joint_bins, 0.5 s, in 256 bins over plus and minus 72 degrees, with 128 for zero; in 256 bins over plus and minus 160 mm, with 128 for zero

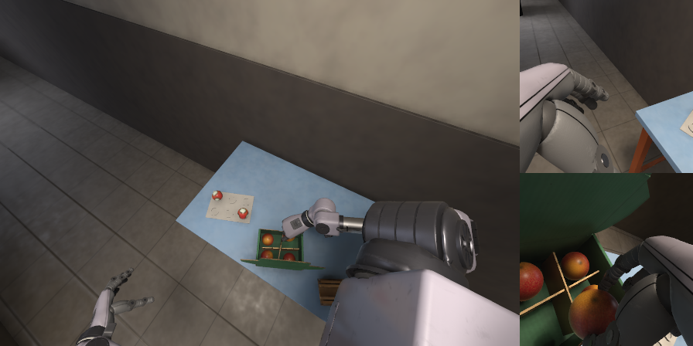R joints -50 32 123 50 -38 -57, 187 -298 142, 12 -4 -99, 58 81 4, 32, tips 14 13 124, 23 75 125, 5 45 63, -12 43 56, -28 40 51. L joints 10 -2 106 32 -79 10, 523 129 298, -8 -58 -81, -99 12 1, 96, tips 15 12 123, 26 -105 124, 5 -106 125, -16 -106 122, -40 -102 103. Torso joints 702. Base. Head -60 58. Camera 195 -59 980, 27 -45 -85, -86 -51 0

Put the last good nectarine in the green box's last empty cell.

128 127 126 131 127 121 44 128 128 128 128 128 128 128 128 128 128 128 128 128 128 128 128 128 128 128 128 128 255 128 128 128 128 128 128 128 128 128 128 128 128 128 128 128 128 128 128 128 128 128
